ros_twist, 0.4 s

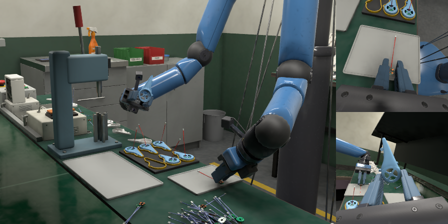R 477 7 177, -1 97 24, 91 -10 41, 39. L 338 306 26, 23 -67 -71, -95 -32 0, 16. Base. Camera 740 1178 426, -28 -93 -24, -96 28 1

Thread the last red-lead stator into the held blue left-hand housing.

right_twist: {linear: {x: 0.000, y: 0.000, z: 0.000}, angular: {x: 0.00, y: 0.00, z: 0.00}}
right_gripper: {position: 0.000}
left_twist: {linear: {x: 0.018, y: -0.027, z: 0.078}, angular: {x: 0.03, y: -0.05, z: -0.06}}
left_gripper: {position: 0.006}
cmd_vel: {linear: {x: 0.000, y: 0.000}, angular: {z: 0.000}}
